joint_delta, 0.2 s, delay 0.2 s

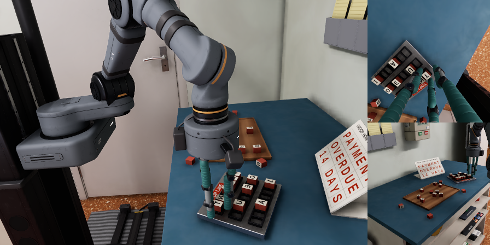R joints -13 62 36 90 -17 64 142, 480 -272 42, 0 0 -100, -48 -88 0, 34. Torso joints 697. Base. Camera 457 -711 424, -6 92 -39, 100 2 -9

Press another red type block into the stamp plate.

R514480472491487550463500 B500500500
